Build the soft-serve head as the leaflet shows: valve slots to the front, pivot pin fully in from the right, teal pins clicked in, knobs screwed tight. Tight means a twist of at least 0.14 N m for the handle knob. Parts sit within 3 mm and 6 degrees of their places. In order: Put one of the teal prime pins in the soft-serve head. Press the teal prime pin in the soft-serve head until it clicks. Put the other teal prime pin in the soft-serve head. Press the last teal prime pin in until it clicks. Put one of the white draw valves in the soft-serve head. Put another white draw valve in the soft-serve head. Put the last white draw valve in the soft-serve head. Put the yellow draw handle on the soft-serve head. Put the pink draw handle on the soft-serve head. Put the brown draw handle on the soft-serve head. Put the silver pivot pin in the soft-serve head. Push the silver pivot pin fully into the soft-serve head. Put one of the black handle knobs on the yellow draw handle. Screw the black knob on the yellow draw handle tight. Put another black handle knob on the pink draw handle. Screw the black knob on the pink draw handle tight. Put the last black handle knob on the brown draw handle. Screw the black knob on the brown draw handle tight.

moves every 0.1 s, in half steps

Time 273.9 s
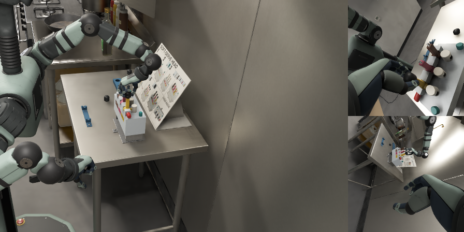C534 R452708468533592519521473594028t513511604i513567606m505537562r492534555e379696430 L470718610500600500600500497022t522478604i519442605m504446604r492464547e429644614

L496496502500486500500t499500500i500499500m500499500
L496496502500486500500t499502500i500497500m500497500
L496498502499488498500t497507500i500493500m500492500r500501502
L496496502499488498500t493512500i500490500m501487500r500501504
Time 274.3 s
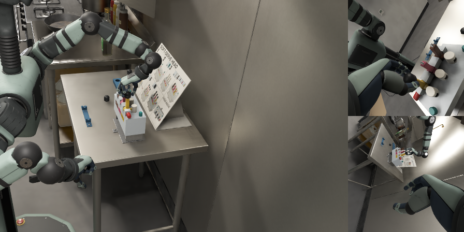C534 R452708468533592519521473594028t513511604i513567606m505537562r492534555e379696430 L470717610500600500600500507030t521482604i519437605m504440604r492464548e429644617

L496482502500488500500t493512500i500489500m501486500r500501504
L496466505500488500500t494511500i500489500m501489501r500501505
L491462521500474500500i501494500r500501504
L481470540500460500500r500501504
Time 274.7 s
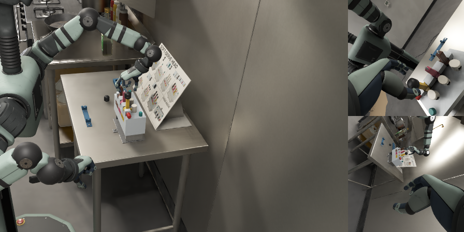C534 R452708468533592519521473594028t513511604i513567606m505537562r492534555e378696430 L469712611500600500598500519054t514493604i519426605m505428605r492465553e426642622

L473486558500450500500t499501500i500501500m501499500
L471502568500444500500t499500500
L471506571500442500500i500501500
L471502571500442500500
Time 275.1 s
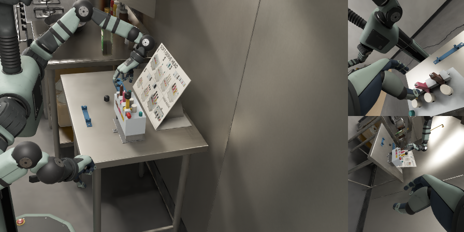C534 R452708468533592519521473594028t513511604i513567606m505537562r492534555e378696430 L463711626500600500580500560055t513494604i520427605m506427605r492466555e418639636

L470500569499442498500
L468500570499444498500
L468500570500444500500
L470502569500442500500
